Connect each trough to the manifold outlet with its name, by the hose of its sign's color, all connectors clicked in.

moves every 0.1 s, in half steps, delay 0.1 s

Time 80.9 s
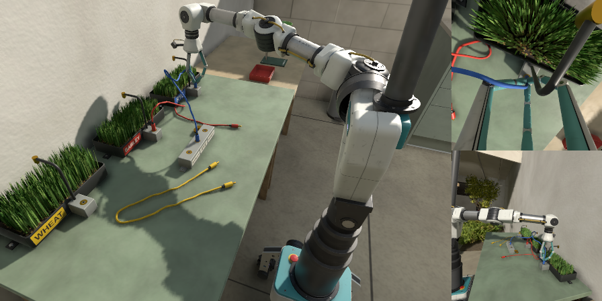C540 R466650558500600500544499590002t500494697i506503697m493506697e541580509

R505500497t500515495i481490492m520487493
R505494497t500514495i482491492m519488493
R504492496t500514495i483491492m518488493
R505490494t500513495i483492493m517489493
hold
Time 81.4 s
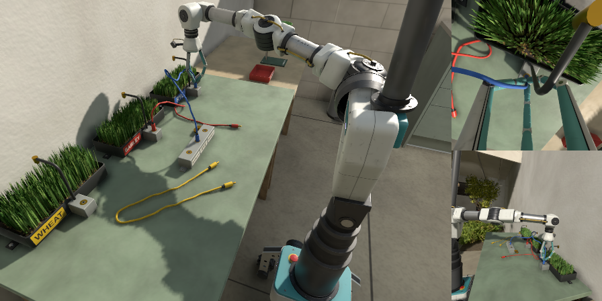C540 R466650558502600500544499590003t500493698i507502698m493505698e541579509

Ri484493493
R505492494t500513495
Rm516490494
Rt500513496
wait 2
R507494493
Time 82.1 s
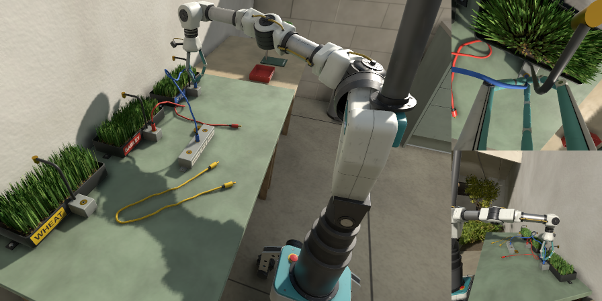C540 R466649558502600500543499590003t500493699i507502698m493505698e542578510

R509492492
hold
Ri484493493
hold
hold
R507492493t500512495i485494494m515490494
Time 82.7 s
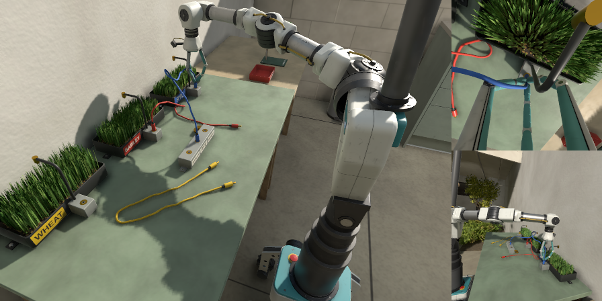C540 R466649558501600500543499590003t500493699i507502698m493505698e543577511

Rt500504498i493498497m507495497
R505488494t500493500i505505500m496501500
R505484494t500487500i511509501m489505501
R507468493t500486501i512510501m488506501
R507456493i508505501
R511432491t500496500m498501500
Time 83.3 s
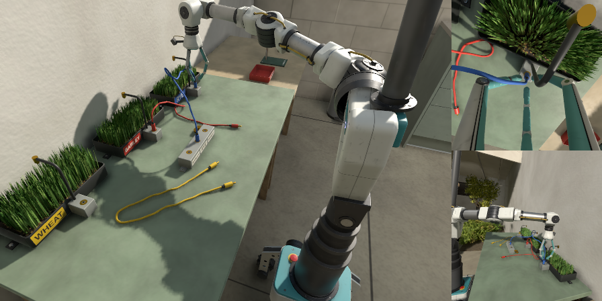C540 R467646558501600500544499590029t500479699i518511699m482510699e543577510

R521414489t500498500
R543418479t500499500
R566430470t500501500
R582452452500498500500t500502500
R589472429500494500500
